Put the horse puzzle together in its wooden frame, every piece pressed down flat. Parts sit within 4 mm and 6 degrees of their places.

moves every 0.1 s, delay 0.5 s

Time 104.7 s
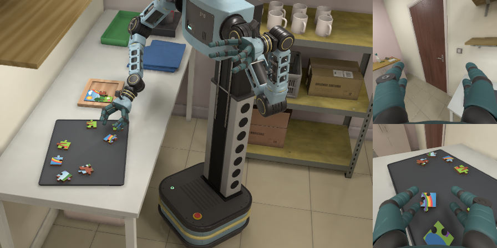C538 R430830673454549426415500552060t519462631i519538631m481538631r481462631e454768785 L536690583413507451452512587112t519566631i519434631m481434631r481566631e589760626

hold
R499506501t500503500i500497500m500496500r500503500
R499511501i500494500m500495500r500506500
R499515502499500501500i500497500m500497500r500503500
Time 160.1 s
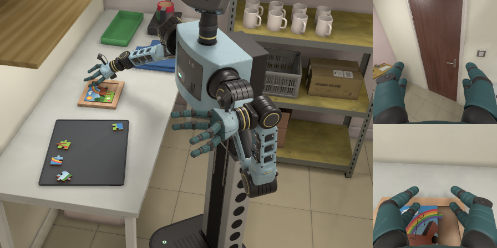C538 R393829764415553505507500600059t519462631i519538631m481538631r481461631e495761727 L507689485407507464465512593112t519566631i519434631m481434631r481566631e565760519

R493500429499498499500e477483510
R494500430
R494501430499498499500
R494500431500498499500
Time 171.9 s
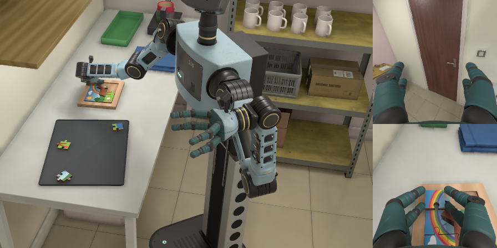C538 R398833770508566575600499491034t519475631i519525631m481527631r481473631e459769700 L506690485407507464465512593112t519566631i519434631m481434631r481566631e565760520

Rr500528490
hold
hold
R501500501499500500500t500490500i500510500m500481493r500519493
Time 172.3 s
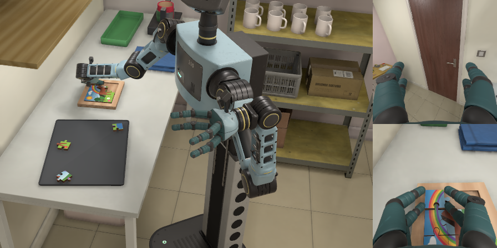C538 R398834770508566575600499491034t519475631i519525631m481527631r481473631e458769700 L506690485407507464465512593112t519566631i519434631m481434631r481566631e565760520

Rt500487500i500513500m500485494r500514494
Rm500487495r500512495
R501500501499500501500m500489496r500511496
Rm500491497r500509497
Rm500493498r500507498
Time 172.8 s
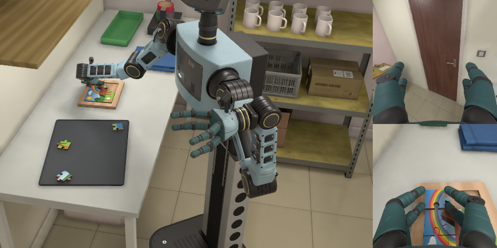C538 R398834770507566575600499491034t519475631i519525631m481527631r481473631e458769700 L506690485407507464465512593112t519566631i519434631m481434631r481566631e565760520

R501498500m500494498r500505498
Rm500496499r500503499
Rm500498500r500501500
R501498500m500499500r500500501
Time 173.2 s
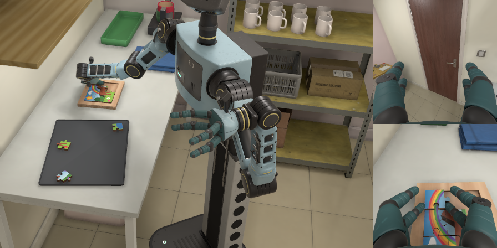C538 R398835771507567574600499491058t519462631i519537631m481528630r481472630e458769700 L506690485407507464465512593112t519566631i519434631m481434631r481566631e565760519

Rm500501500r500498500
Rm500503501r500497501
Rm500504501r500496501
Rm500506501r500493501
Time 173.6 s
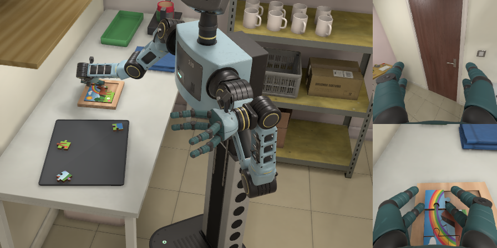C538 R398835771507567574600500491060t519462631i519538631m481529630r481471630e458769700 L506690485407507464465512593112t519566631i519434631m481434631r481566631e565760519

R501496500m500506500
R501490500m500505500r500495500
R506487501500500499500
R514488503500501498500m500502500
R522493504500501496500e517512495
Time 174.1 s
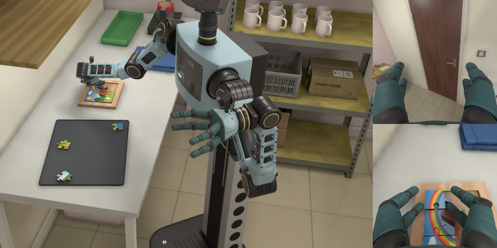C538 R398834771507567574600500491060t519462631i519538631m481531631r481469631e459769700 L506690485407507464465512593112t519566631i519434631m481434631r481566631e565760520

R527498505500500496500e518513494
R525502505500500496500
R517505503
R508506501
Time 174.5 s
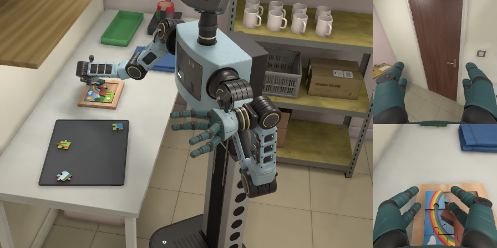C538 R398832771507567574600500491060t519462631i519538631m481537631r481463631e460770700 L506690485407507464465512593112t519566631i519434631m481434631r481566631e565760520

R503506500
R501507499
R501509499
R500509499
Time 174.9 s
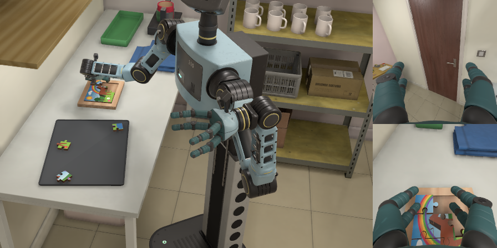C538 R405831772510567574599496491060t519462631i519538631m481538631r481462631e466774699 L506689485407507464465512593112t519566631i519434631m481434631r481566631e565760519

hold
hold
R501504500499500499500
Rr500499501
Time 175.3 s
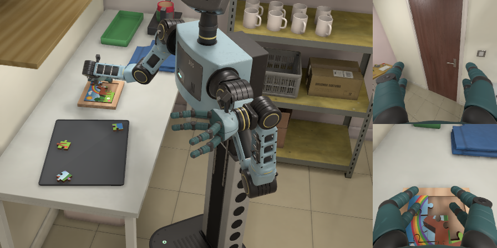C538 R407832772511567574599495490060t519462631i519538631m481538631r481462631e467775698 L506690485407507464465512593112t519566631i519434631m481434631r481566631e565760520

hold
R501505501
R501506501
R500508501
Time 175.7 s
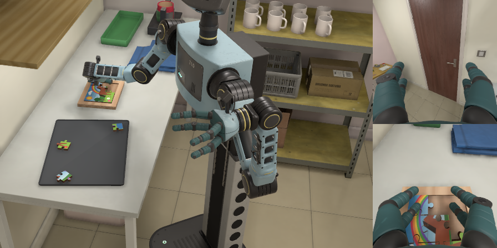C538 R407834772510566574599496490060t519462631i519538631m481538631r481463631e466774698 L507690484407507464465512593112t519566631i519434631m481434631r481566631e565760520

Rr500498501
hold
R501508501
hold
Rr500497501
hold
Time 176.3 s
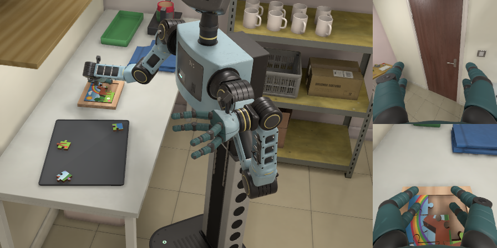C538 R407834772510567574599496490060t519462631i519538631m481538631r481463631e466774698 L507690484407507464465512593112t519566631i519434631m481434631r481566631e565760520

Rr500496501
R501503501499500499500
R502496501500500502500
R501490499500499503500
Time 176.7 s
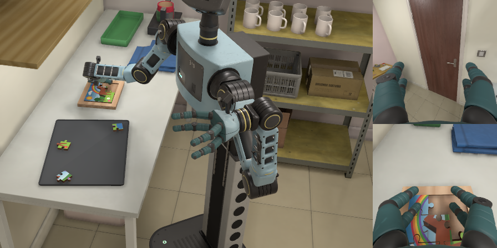C538 R407834772509567574599497490060t519462631i519538631m481538631r481463631e466774698 L507690484407507464465512593112t519566631i519434631m481434631r481566631e565760520

R500486495501498503500r500497500
R498485485501495501500r500500499
R496486474502491500500r500502499
R493488461502485500500
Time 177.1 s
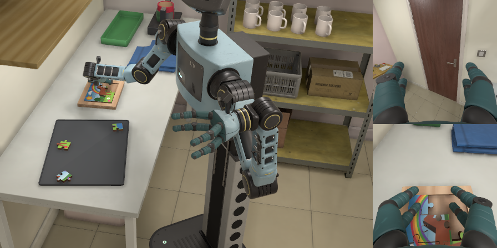C538 R407834772509567574599497490060t519462631i519538631m481538631r481462631e466774698 L507690484407507464465512593112t519566631i519434631m481434631r481566631e565760520

R490491448503481500500e535516479
R488493438503477500500
R487495433504475500500
R486496431504474501500
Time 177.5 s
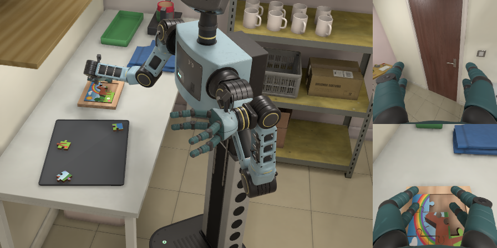C538 R407830769505567574600500494060t519462631i519538631m481538631r481460631e471777696 L506689485407507464465512593112t519566631i519434631m481434631r481566631e565760519

R486498431504474501500
R486500431503475502500
R486500431503474502500e528502488
R486501430503474502500e525500491
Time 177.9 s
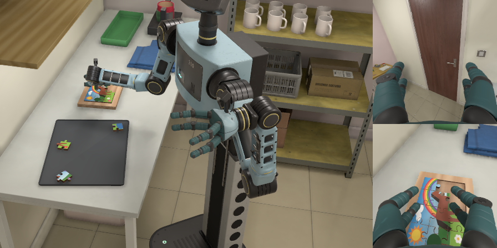C538 R403827753489564576599500515060t519462631i519538631m481538631r481461631e481782690 L506690485407507464465512593112t519566631i519434631m481434631r481566631e565760519

R487501431503474502500e522499494
R487501431503474502500
R487501431502474503500
R486501431502474503500
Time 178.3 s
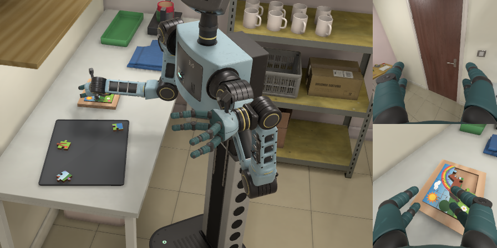C538 R399826730467561572591500542060t519462631i519538631m481538631r481462631e492785684 L506690485407507464465512593112t519566631i519434631m481434631r481566631e565760519

R486501431502474503500
R486501431502473503500
R487503431502473503500
R487505431501473504500
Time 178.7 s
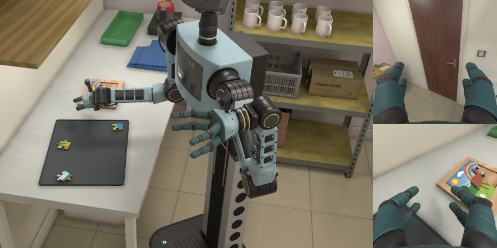C538 R395826708447557562575499566060t519462631i519538631m481538631r481462631e499785681 L507690485407507464465512593112t519566631i519434631m481434631r481566631e565760520

R487508431501473504500
R487509436501475504500
R489511445501478503500
R492512457500483502500
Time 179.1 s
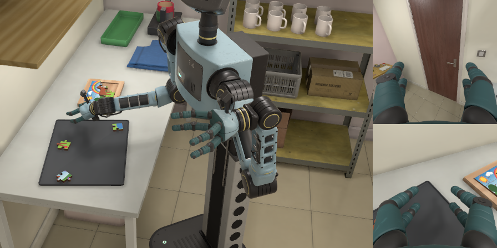C538 R391826685429554546554500584060t519462631i519538631m481538631r481462631e502784680 L507690484407507464465512593112t519566631i519434631m481434631r481566631e565760520

R495512470500487501500
R497509482499492501500
hold
hold
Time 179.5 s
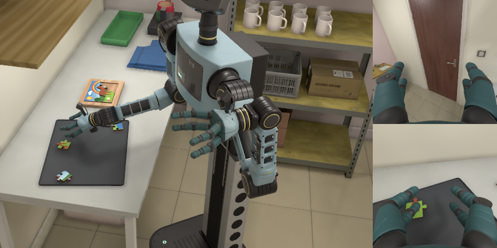C538 R387828662417550525529499596060t519462631i519538631m481538631r481462631e501784679 L507690484407507464465512593112t519566631i519434631m481434631r481566631e565760520

hold
R500500501
hold
R500501501i500499500m500499500r500501500
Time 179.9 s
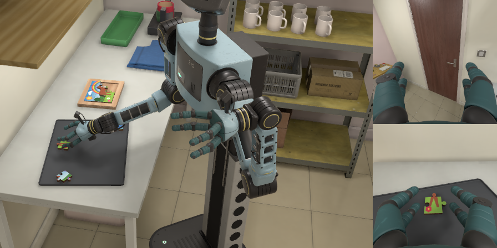C538 R385832652414549514516500599060t519462631i519538631m481538631r481462631e499785678 L506690484407507464465512593112t519566631i519434631m481434631r481566631e565760520

R499507501t500504500i500493500m500493500r500507500
R499513501500499500500i500497500m500497500r500504500
R499516501t500506499i500492499m500492499r500508499
R500516501t500501500i500501500m500501500r500500501
R500513501i500501500r500499500
R501510501
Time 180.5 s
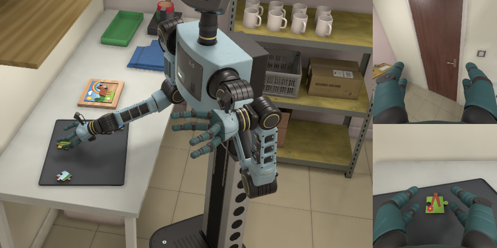C538 R385832651414549513515500599060t519462631i519538631m481538631r481462631e498785678 L507690484407507464465512593112t519566631i519434631m481434631r481566631e565760520

hold
hold
hold
hold
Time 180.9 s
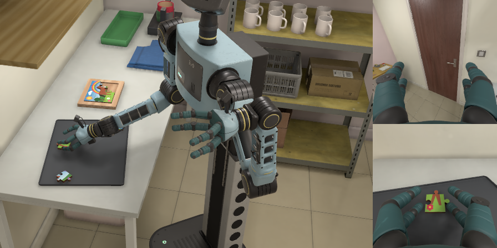C538 R385836651413548512514500599049t519467630i519532631m481532630r481468631e497785678 L507690484407507464465512593112t519566631i519434631m481434631r481566631e565760520

Rt500505500i500495500m500495500r500505500
hold
Rt500505500i500495500
Rt500505500i500495500m500495500r500505500
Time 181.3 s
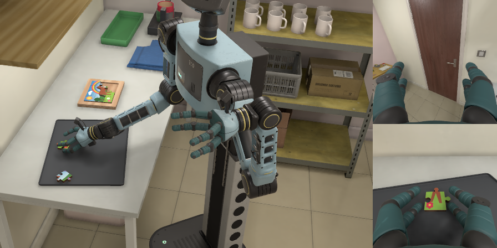C538 R385839651413548512514500599052t519466631i519534631m481534631r481466631e496785677 L507690484407507464465512593112t519566631i519434631m481434631r481566631e565760520

Rt500504500i500495500m500495500r500505500
Rt500503500m500495500r500505500
Rt500501500i500499500m500499500r500501500
Rt500504499i500494499m500494499r500506499
Rt500508498i500488497m500487497r500513497
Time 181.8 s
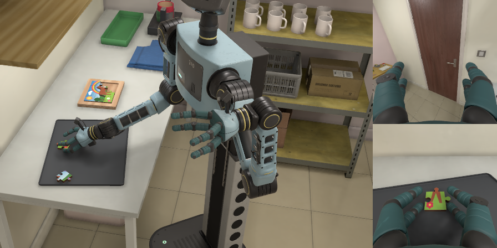C538 R385839651413548512514500599044t519470631i519530631m481532631r481468631e496785677 L507690484407507464465512593112t519566631i519434631m481434631r481566631e565760520

R500496502t500512496i500481494m500479494r500521494
R500491502t500497501i500504501m500497500r500503500
R502483506m500497500r500503500
R504479511
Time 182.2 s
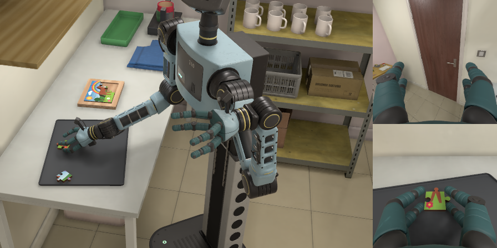C538 R385838651413549512514500599036t519474631i519526631m481529631r481471631e496785677 L507690484407507464465512593112t519566631i519434631m481434631r481566631e565760520

R509478522m500495500r500505500
R512479533m500494500
R518482547r500506500
R522485558500499501500m500493499r500507499
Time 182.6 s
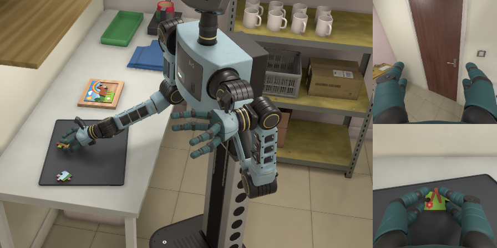C538 R385837651414549512514500599020t519480630i519516629m481528631r481472631e497785677 L506690484407507464465512593112t519566631i519434631m481434631r481566631e565760520

R525488566m500493499
R526491568500498501500m500492499r500508499
R526495569
R526497569m500491498r500509498
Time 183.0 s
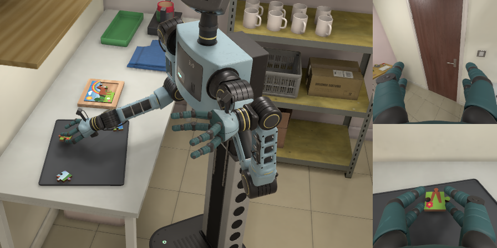C538 R387830659414549512514500599034t519475631i519525631m481528632r481471632e501784683 L507690484407507464465512593112t519566631i519434631m481434631r481566631e565760520

R526498569501499500500
R526499569r500510498
R526499569m500490498
R526500569500499500500m500490497r500511497
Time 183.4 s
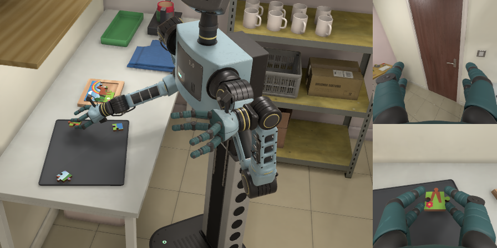C538 R395827679413548511512500599034t519475631i519525631m481528632r481472632e509779699 L507690485407507464465512593112t519566631i519434631m481434631r481566631e565760520

R526500569m500489497
R526500569r500512497
R526501569m500488497
R527503569500499500500r500512497
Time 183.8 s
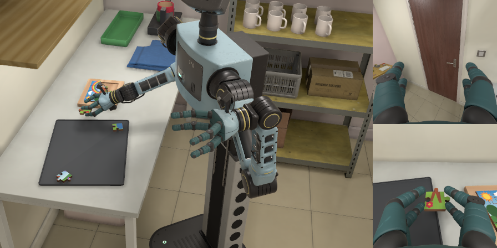C538 R402826702413548509511500599034t519475631i519525631m481528632r481472632e517770712 L507690485407507464465512593112t519566631i519434631m481434631r481566631e565760520

R527506569m500487497r500513497e506499497
R526507568
R524509560m500486496r500513496
R520510550501500499500r500514496e492513492
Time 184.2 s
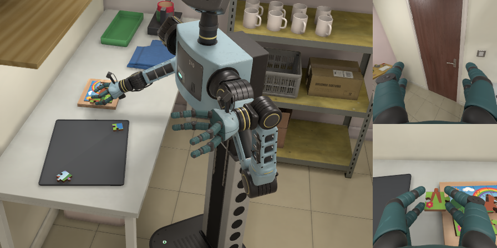C538 R410826724413549508510500600034t519475631i519525631m481528632r481472632e523761719 L507690485407507464465512593112t519566631i519434631m481434631r481566631e565760520

R515510536e491512494
R510509524m500485496r500515496e491510495
R506506512500500500500e494505498
R502503505
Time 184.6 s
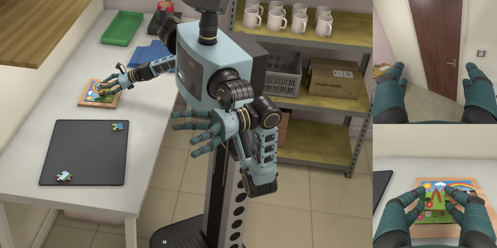C538 R417828747413548507508501600034t519475631i519525631m481528632r481472632e525759719 L507689485407507464465512593112t519566631i519434631m481434631r481566631e565760519

Rm500484496r500516496
hold
Rr500517496
R500500500m500483495
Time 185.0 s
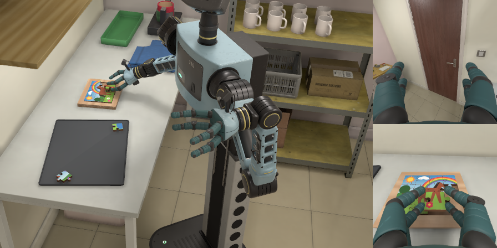C538 R422831759413549507508500600034t519475631i519525631m481528631r481472631e522763717 L507689485407507464465512593112t519566631i519434631m481434631r481566631e565760519

Rr500517495
Rm500482495r500518495
R499500501
Rr500519495
Rm500481495
hold
Rr500520495
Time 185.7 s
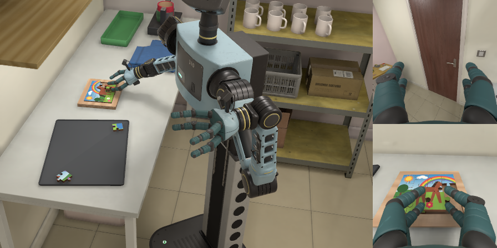C538 R422831759413548507508500600034t519475631i519525631m481527631r481472631e521764717 L507689485407507464465512593112t519566631i519434631m481434631r481566631e565760520

Rm500480495r500520494
hold
R499502500500500499500r500521494
R499504500499499497500m500479494
R499505500499498496500
R499504501m500478494r500522494
R500503501
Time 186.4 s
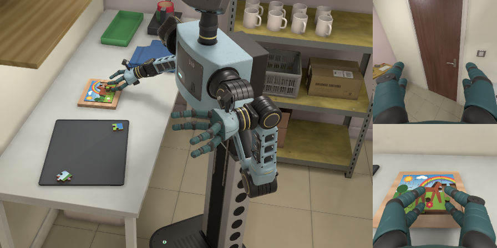C538 R422831760413548507508500600034t519475631i519525631m481527631r481473631e521764717 L507689485407507464465512593112t519566631i519434631m481434631r481566631e565760520

R500503500m500478493r500522493
R500503500m500477493
R500503500r500523493
hold
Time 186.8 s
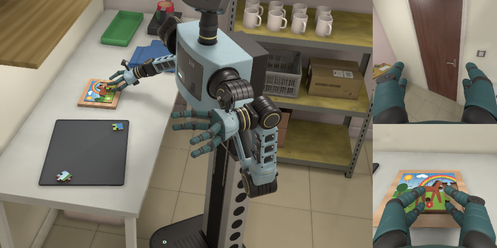C538 R421832759414551505506501600034t519475631i519525631m481527631r481473631e520763718 L507689485407507464465512593112t519566631i519434631m481434631r481566631e565760520

hold
R500501500m500476492r500524492
hold
hold
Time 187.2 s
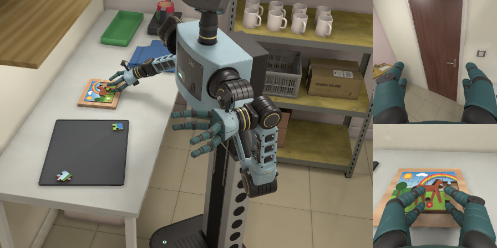C538 R421834760415552505506501600034t519475631i519525631m481527632r481473631e519763719 L507689485407507464465512593112t519566631i519434631m481434631r481566631e565760520

Rm500475492r500525492
Rt500494500i500506500m500481493r500519493
R499500499500500499500t500487500i500513500m500489496r500511496
Rm500491496r500509496
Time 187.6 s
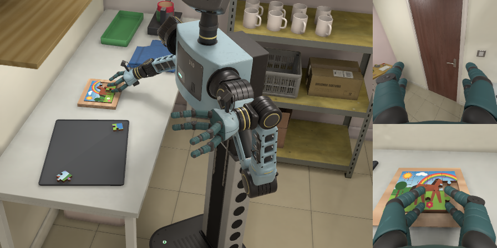C538 R421834760415552505506501600034t519475631i519525631m481527631r481473631e519763719 L507689485407507464465512593112t519566631i519434631m481434631r481566631e565760520

Rm500492497r500507497
R500500500500500499500m500494498r500506498
Rm500496499r500504499
Rm500498499r500502499
R500499500m500499499r500500499
